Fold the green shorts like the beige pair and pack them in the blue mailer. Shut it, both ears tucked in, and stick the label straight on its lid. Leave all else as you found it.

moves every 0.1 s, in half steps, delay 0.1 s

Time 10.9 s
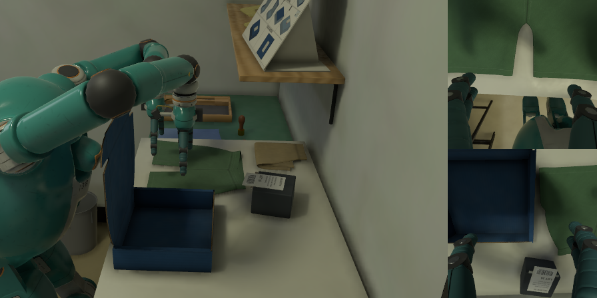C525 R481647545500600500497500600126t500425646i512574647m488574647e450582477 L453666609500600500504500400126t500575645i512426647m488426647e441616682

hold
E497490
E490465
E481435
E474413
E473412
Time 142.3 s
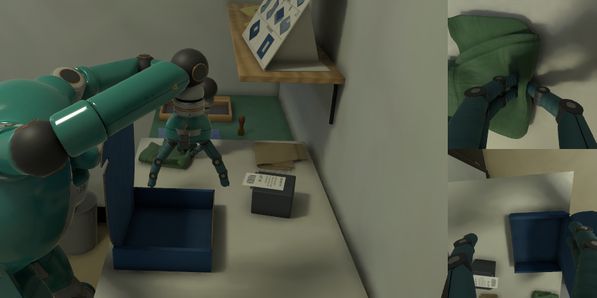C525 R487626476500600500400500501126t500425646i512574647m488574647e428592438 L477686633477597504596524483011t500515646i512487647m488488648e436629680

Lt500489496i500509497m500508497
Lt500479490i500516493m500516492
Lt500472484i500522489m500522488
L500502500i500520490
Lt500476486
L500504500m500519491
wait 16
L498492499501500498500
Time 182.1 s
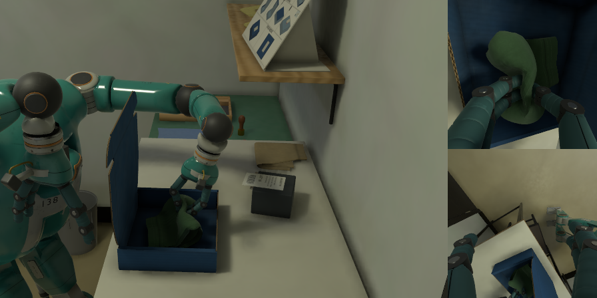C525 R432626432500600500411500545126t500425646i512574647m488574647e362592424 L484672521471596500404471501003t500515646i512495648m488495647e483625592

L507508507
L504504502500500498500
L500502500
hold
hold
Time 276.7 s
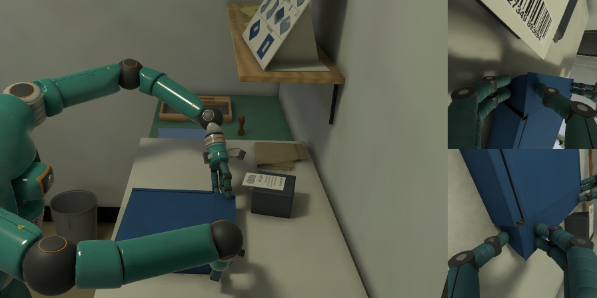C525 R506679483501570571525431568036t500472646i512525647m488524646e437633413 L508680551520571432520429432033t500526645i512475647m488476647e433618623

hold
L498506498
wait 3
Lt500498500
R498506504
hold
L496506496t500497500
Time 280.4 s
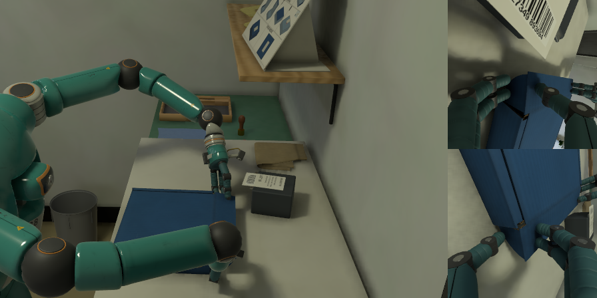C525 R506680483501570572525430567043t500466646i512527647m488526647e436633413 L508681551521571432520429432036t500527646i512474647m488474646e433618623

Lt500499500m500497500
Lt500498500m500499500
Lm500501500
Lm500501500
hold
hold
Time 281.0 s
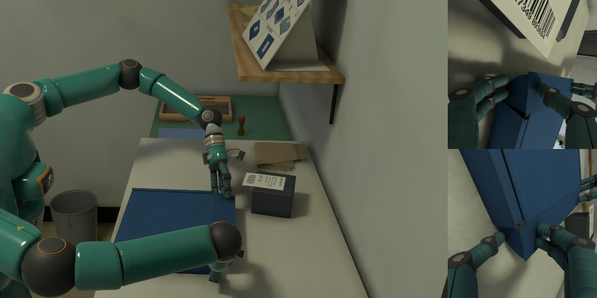C525 R506680483501570572525430567043t500466646i512527647m488526647e436633413 L508681551520571432520429432039t500528646i512473647m488472646e433618623

R498506502498500502500
R498506502496500504500 L496506496504500502500
R498506502496498504500 L496508496506500504500
R498508502496498504500 L496508496506502504500
R498508502496500506500 L496508496506502502500
L496508496508502502500
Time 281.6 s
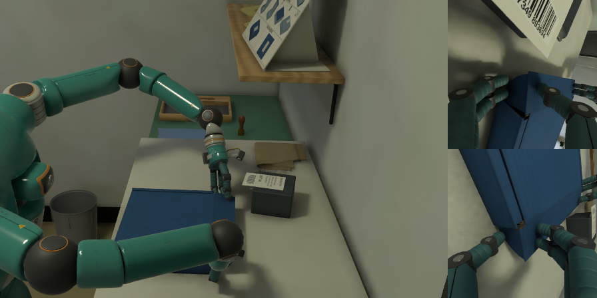C525 R506680483499571570527432568044t500466646i512528647m488526647e437633414 L508681551520573434522432430039t500528646i512473647m488472646e434616622

R498508502496498504500
R498508502496498504500 L496510496506502504500
R498508502496500506500 L496510498506502504500
Rt500501500 L496508496506502504500
R498508502496498504500 L496510496508500504500
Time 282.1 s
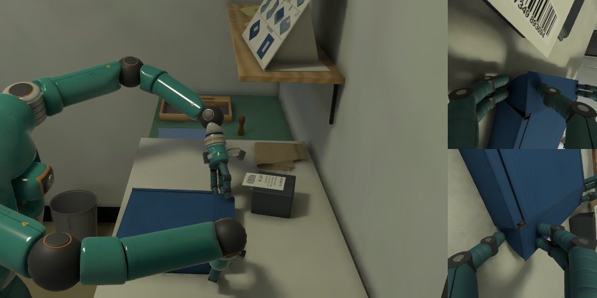C525 R505680483496572569530435569044t500466646i512528647m488526647e438632416 L507681551518576438523435427039t500529646i512473647m488472646e434615621

R498508502496498504500
R498506502496500504500 L496510496506502502500
R498506502496500504500 L496508496506502504500
hold
L496510498504502502500
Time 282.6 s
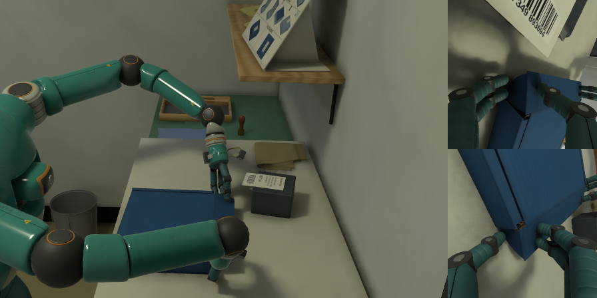C525 R505680483494573568532437571044t500467646i512528647m488526647e439632417 L507681551517579441524438425039t500528646i512473647m488472646e435613619

hold
hold
hold
L496510496504502502500
R498506502496498502500 L496510496506504504500
L496512496508504506500
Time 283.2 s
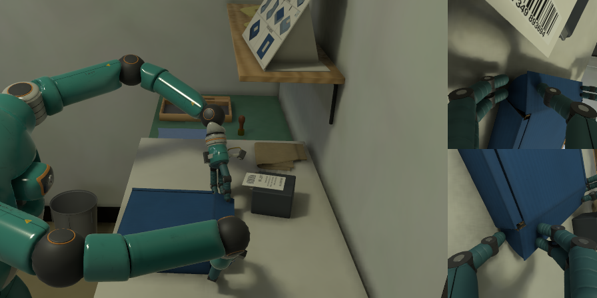C525 R505680483494573568532437571043t500467646i512528647m488526647e439632418 L507681551516580442524440424039t500529646i512473647m488472646e436613619

R500506500496500500500 L496512498508504506500
R500506500496500500500 L496512498508504504500
R500506500496500500500 L494512496508504504500t500497500
R500506502496500500500 L494512496508504506500t500497500
hold
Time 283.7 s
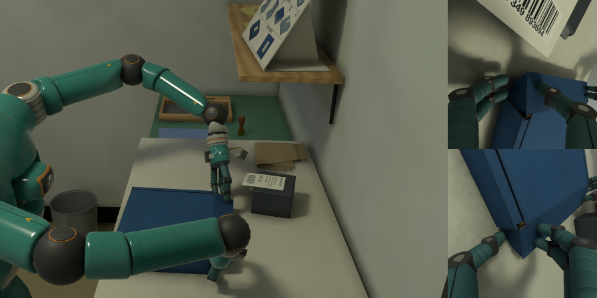C525 R505680483493575566533439572043t500467646i512529647m488525647e440631418 L507682551512583446524444420040t500529646i512473647m488472646e437612616

hold
R500500500500500500500 L500500500500500500500
Ri500498500 Lt500498500
R502502500
L500506498
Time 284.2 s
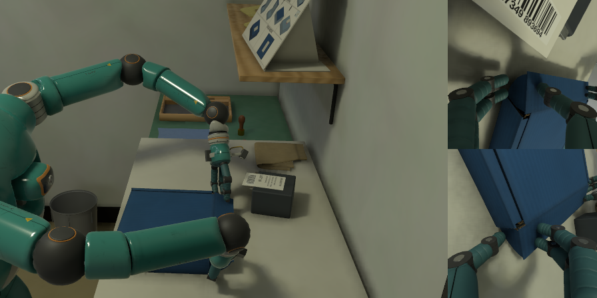C525 R505680483493575566533439572043t500467646i512529647m488525647e439631418 L507681552512583446524445420040t500529646i512473647m488472646e437612616

hold
hold
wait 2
R502496496492498500500i500499500
R504490492486494500500i500499500
R504484494484492498500t500499500i500501500m500501500
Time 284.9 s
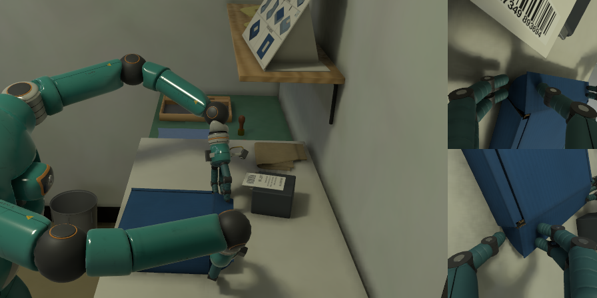C525 R505679482492578562531443576043t500467646i512528647m488525647e440629419 L507681552512583446524445420040t500529646i512473647m488472646e437612616

R502484494482494498500t500493500i500508500m500511500
R502482496482494498500t500485499i500517500m500519500
R502480498482494498500t500478499i500523500m500526500
R500478500480492498500t500479499i500523499m500524499
R498472502478492498500t500488499
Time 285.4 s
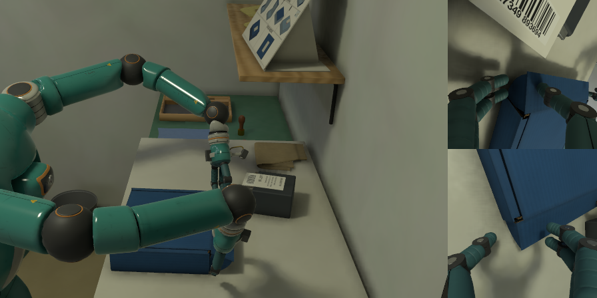C525 R506674480490588547525457587086t500446646i512549647m488549647e443622424 L507681552512583446524445420040t500529646i512473647m488472646e437612616

R494468504476494498500
R488466506474494498500t500499500
R484468508474492498500m500502500
R482472510478492498500
R478482514482492498500e498470512
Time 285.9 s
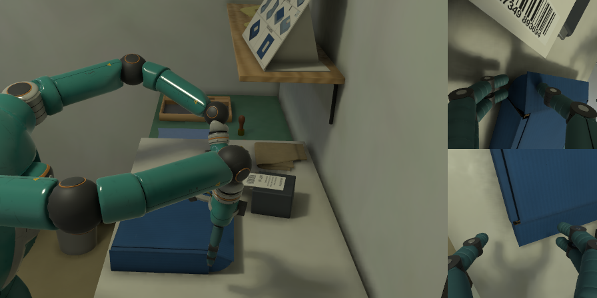C525 R502665482489596525518477596099t500441646i512557646m488557646e444613430 L507681552512583446524445420040t500529646i512473647m488472646e437612616

R472492520484494496500e496472506
R462494532486494496500e496476504
R456494544490494496500
R453498552490494496500
R453496556490494496500
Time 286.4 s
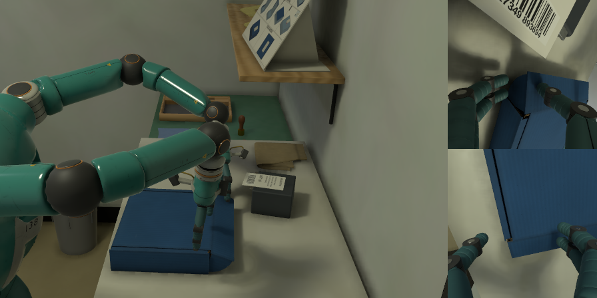C525 R491663491492599512511489599099t500441646i512557646m488558646e443606432 L507681552512583446524445420040t500529646i512473647m488472646e437612616

R455498558492494496500
R459500560494494496500
R465502556494494496500e504484534
R471502552494494496500
R476504550494494496500
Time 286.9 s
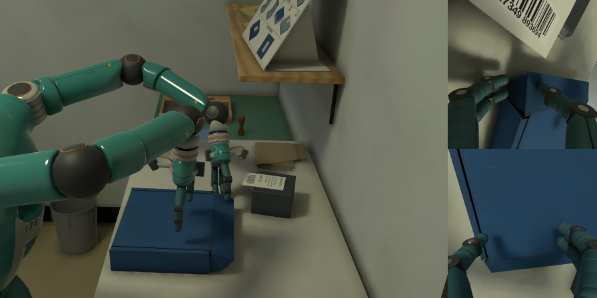C525 R481663506496600505506496600099t500441646i512557646m488558646e444603439 L507681552512583446524445420040t500529646i512473647m488472646e437612616

R480508548496494496500
R482512546496496496500
R484514544496496496500
R486516540
R488518532500498498500
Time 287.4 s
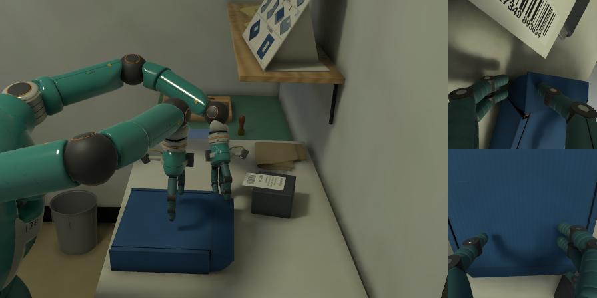C525 R476666519500600500501500600099t500441646i512557646m488558646e446603451 L507681552512583446524445420040t500530646i512473647m488472646e437612616

R490524526
R492528520500500500500e502506520
R498520510
R500506504
hold
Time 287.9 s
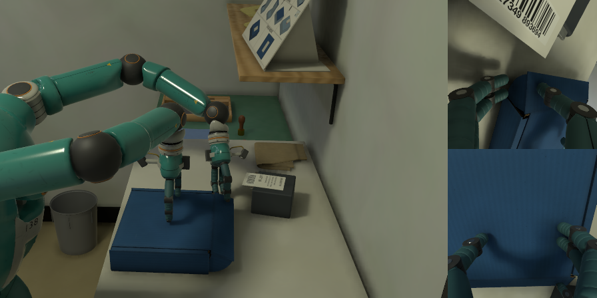C525 R474671524500600500501500600099t500441646i512557646m488558646e446605455 L507681552512583446524445420040t500529646i512473647m488472646e437612616

hold
hold
R502508500
R502516500
R500518500
R500518500
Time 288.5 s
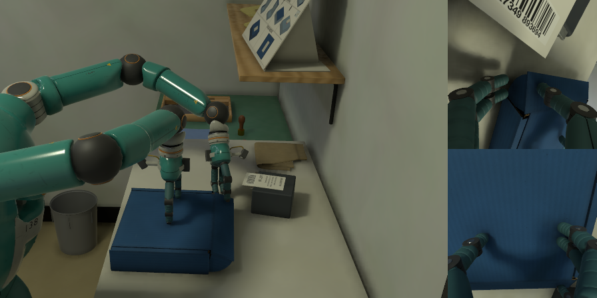C525 R474672524500600500501500600099t500441646i512557646m488558646e447606455 L507681552512583446524445420040t500529646i512473647m488472646e437612616

R500520498
R500518498
Ri500501501
R500516498m500500501
hold
R500514500
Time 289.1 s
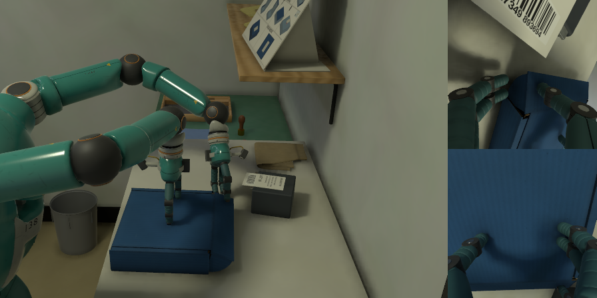C525 R474672524500600501501499600099t500441645i512557647m488558647e447606455 L507681552512583446524445420040t500530646i512473647m488472646e437612616

hold
hold
Rt500501500 L500508498508504504500
L500510498512506508500
L498512498514506508500
L496512500514506506500
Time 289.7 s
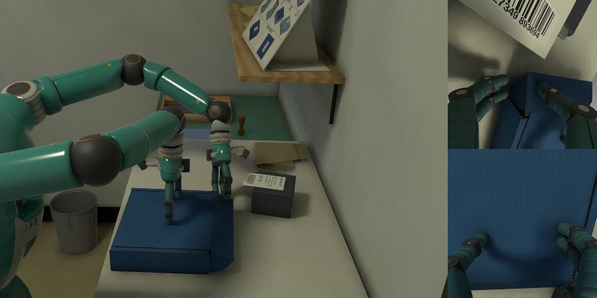C525 R474672524501600501501499600099t500441645i512557647m488557647e447606455 L507681552508586450524450417041t500530646i512473647m488472646e439611613

Rt500501501i500502500 L496514498512506506500
L494516498512506508500t500497500
Rt500502501 L494516498512508508500
L494516498512508506500
L494514498512506506500
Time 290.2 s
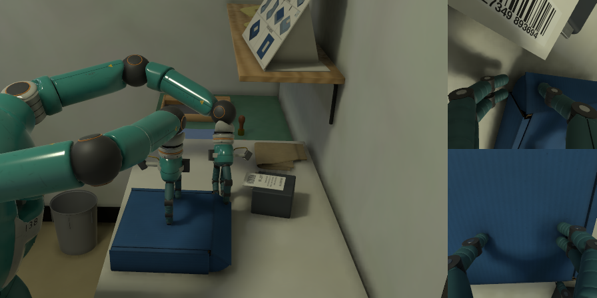C525 R474672524500600501501499600099t500441646i512557647m488557647e447606455 L506682552502591458522458412042t500531646i512473647m488472646e441610608

L494514498510506506500
Rm500500499 L494514498510506506500t500497500
L492514498512506506500
L492514498512506506500
Ri500503500 L492516496510506506500
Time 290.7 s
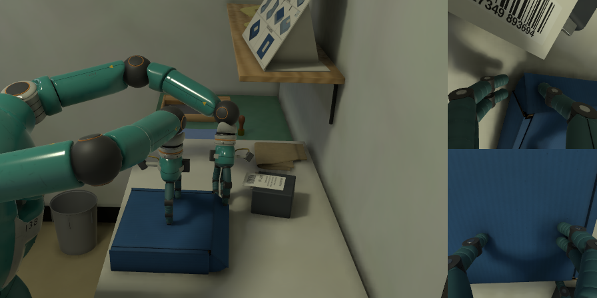C525 R474672524500600501501499600099t500441646i512557647m488557646e447606455 L506682552497593464520465408043t500532646i512473647m488472646e443610604

L492516496510508506500
L490518498512508506500t500498500
L488520498512508508500
L488518496512506508500
Rt500502500 L486518496512506506500
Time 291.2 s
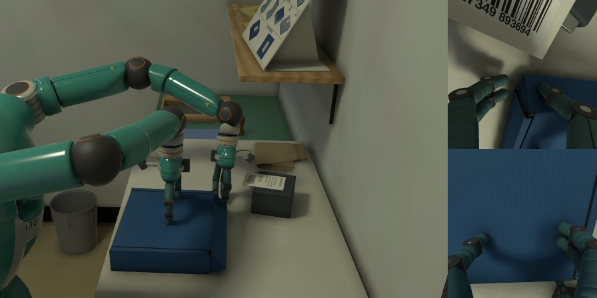C525 R474672524500600501501499600099t500441646i512557647m488557646e447606455 L505683552493595470519472406043t500532646i512473647m488472646e444610600

L488518496510508506500
Lt500498500
R500514500
L490516498
Rm500500501
L490516496506504504500
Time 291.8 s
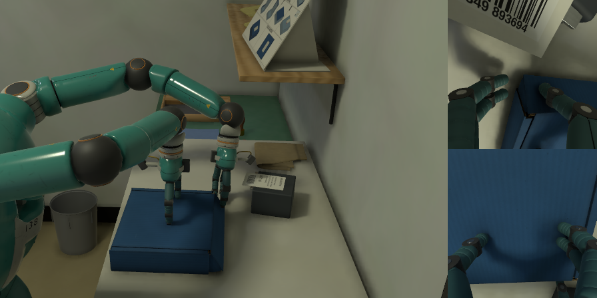C525 R474673524500600501501499600099t500441645i512558646m488558646e447606455 L505683553491596473518474405044t500533646i512473647m488472646e445610599

L488516496508506504500t500499500
L488516496508508506500
L488516498508508506500
L486518496508508506500
L486518496510508506500
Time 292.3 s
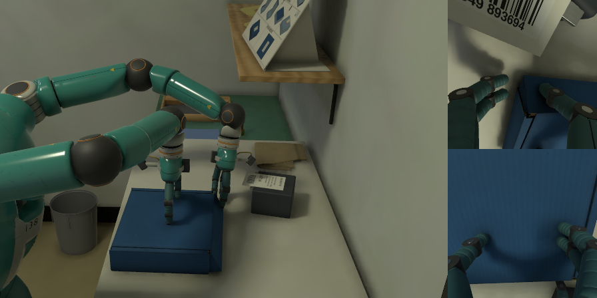C525 R474673524500600501501499600099t500442645i512558647m488558647e447606455 L504683553489597476516478404044t500533646i512473647m488472646e445610596

L486516496510508506500t500499500
L488514496508508506500
L488514498506508506500
Rt500501501 L486516498508508506500
L486514496
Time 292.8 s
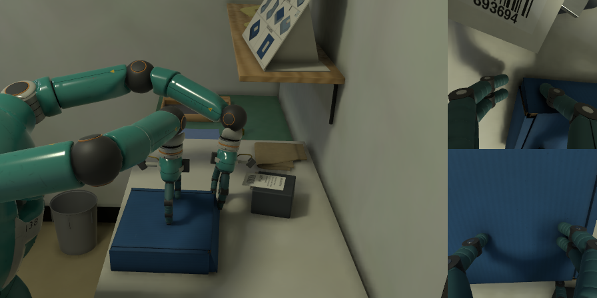C525 R474673524500600501501499600099t500442645i512558647m488558647e447606455 L503684553485597481514483402045t500534645i512473647m488472646e446610594

L488510496506506504500
Ri500500501 L488510498506508506500
Rm500499500 L488510496506508506500
Rt500503500i500499500 L488510496506506504500
Rt500504500i500498500m500497500 L488510496506506504500
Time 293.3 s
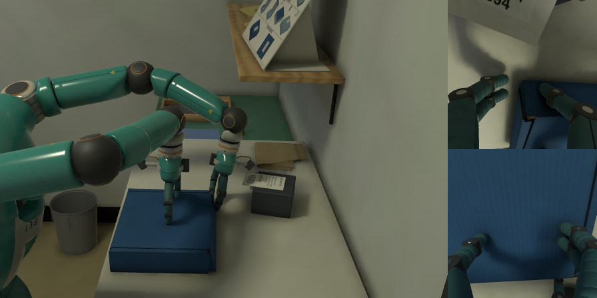C525 R474672524500600501501499600102t500440646i512560647m488558647e447606455 L502684553483597486511488401044t500533645i512473647m488472646e447610592

Rt500507501i500495501m500495501 L486510496506508506500
Rt500511501i500492501m500492501 L486510496506508506500
Rt500510501i500493501m500493501 L488510498506506504500
R502516498t500508501 L490508498506506504500
Rt500505501i500496501m500497501 L490506496506506504500
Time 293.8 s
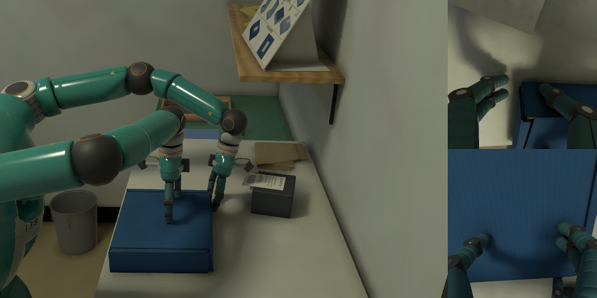C525 R474672524500600500501500600095t500444646i512557647m488555647e447606455 L501685553480598490509492401044t500533645i512473647m488472646e447610590

Rt500502501i500498501m500499501 L490506496
Rt500501500i500498500
R502516498i500499500m500501500
Rt500499500
hold
Rm500502500
Rt500499500
R502518498496500500500i500501500
R504520498494500500500t500498500
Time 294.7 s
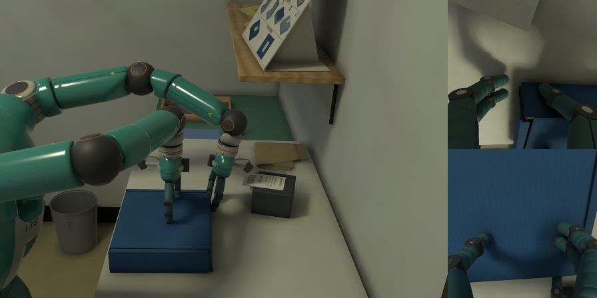C525 R474672524501600500500500600095t500444646i512557646m488555646e447606455 L500685553480598492508493401044t500533645i512473647m488472646e447610589

R504520500492502502500
R504522500490502502500
R504522502490502500500
R504522502488502500500t500499500m500503501
R504524500m500505501
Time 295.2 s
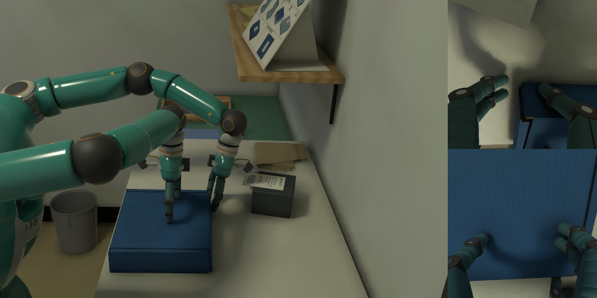C525 R474672525500600499499501600096t500442646i512556646m488554646e447606457 L500685552480598492508493401043t500532645i512473647m488472646e447610589

Ri500502501
Rm500507501
R504524500i500503501
R504524500m500508500
Ri500503500
Ri500503500m500509500
hold
Ri500503500m500509500
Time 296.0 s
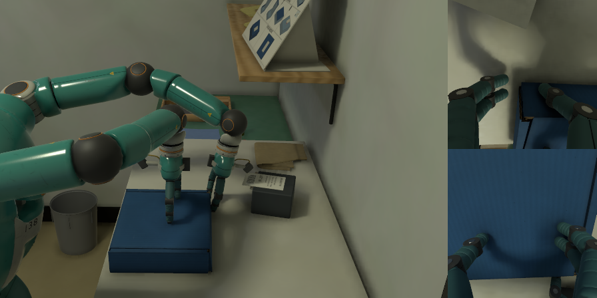C525 R474672524500600499499501600098t500442646i512557647m488555647e447606457 L500685552480598492508493401043t500532645i512473647m488472646e447610589

Rm500509499 L492506498
Rm500510499 L490506498
L490506498
L490506498
L488506498
hold
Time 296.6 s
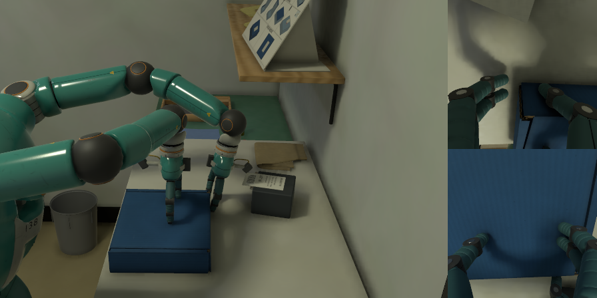C525 R475672524500600499500501600100t500442646i512558646m488558646e447606457 L499685552480598492508493401043t500532645i512473647m488472646e447609590

L490506498
L488508498
L488508498
Ri500500501 L488506498
Rm500505500
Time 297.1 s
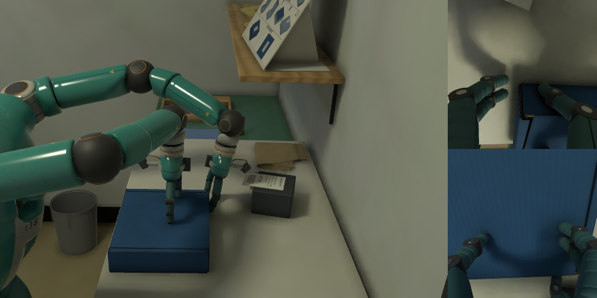C525 R475672524500600499500501600101t500442646i512559646m488561646e447606457 L498685552480598492508493401043t500532645i512473647m488472646e447609591

Rm500502500 L490506498
Rm500496500
Ri500499501m500493500
hold
Rm500494501
Ri500499502
Rm500494501
hold
Rm500494501 L494504498
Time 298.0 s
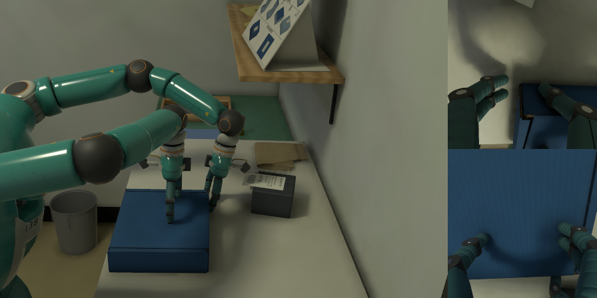C525 R475672525500600499500501600100t500441646i512558646m488559646e447606457 L498685553480598492509493401043t500532645i512473647m488472646e447609591

Rm500494501 L498504498
L502502498
L506500498
L510498498
L512498498
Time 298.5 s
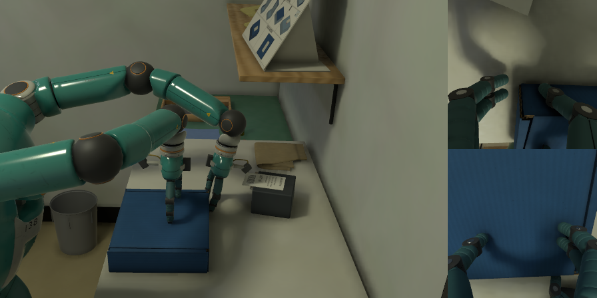C525 R475672525500600499500501600099t500441646i512558646m488558646e447606457 L499685553479597492507494400043t500532646i512473647m488472646e447610589

Rm500494502 L512498498
L512498500
hold
R500526496
hold
hold
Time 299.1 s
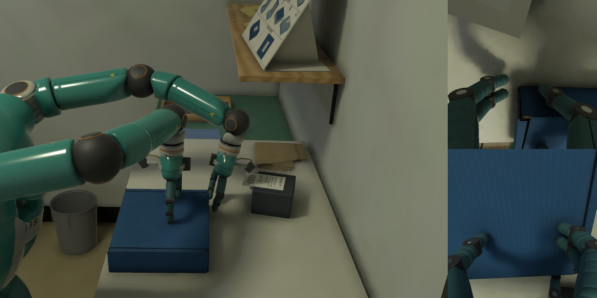C525 R475672525500600499500501600099t500441646i512557647m488558647e447606457 L501684552479597492507494400043t500532646i512473647m488472646e448611587

hold
Rm500495501 L504502502
L506504502
hold
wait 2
R502498494t500508500i500492500m500491500 L506488502500500498500t500499500i500501500
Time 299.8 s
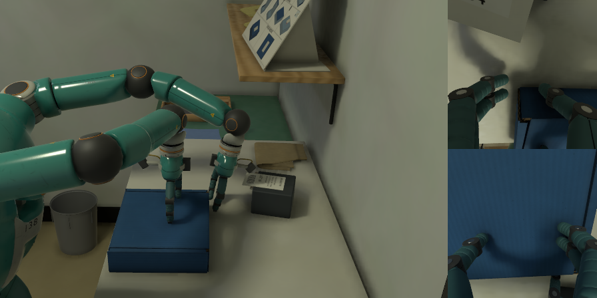C525 R475672525500600499500501600099t500441646i512557647m488558647e447606457 L501684552479597492507494400043t500532646i512473647m488472646e448612587

R502474490t500512500i500489500m500488500 L508474502500500494500t500495499i500503499m500503500
R500462490m500489500 L506464500500500490500t500497500i500501500m500502500
R500466486t500507500i500489500m500489500 L502464500502500490500i500502500m500501500
R502476476500500498500t500504500i500488500m500488500 L500466500502500488500t500495499i500504499m500503499
R506482466504500498500t500504500i500488500m500488500 L500468500500500486500t500499500i500501500m500501500e484460520
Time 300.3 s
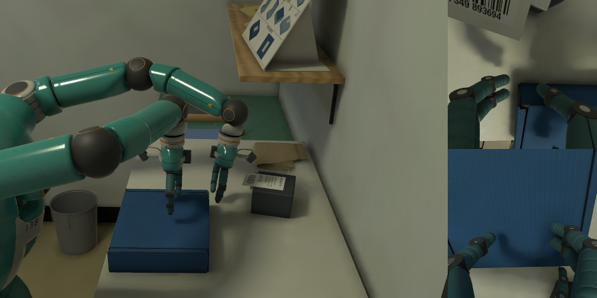C525 R475666522500600495501505600076t500453646i512546647m488545647e446603457 L503677553485599493506494400038t500529645i512474646m488474646e446606589

R510486454506500500500t500506500i500488500m500488500 L498464502498500486500t500499500i500499500m500500501
R509488442506498500500t500508500i500488500m500489500e489490436 L496462504498502484500i500497501
R513488428510498498500t500511500i500495500m500494500 L494464506496502482500
R517488418512498496500t500512500i500494500m500495500 L490466506494502482500
R519494410514498496500t500501500i500498500 L488468506492502482500
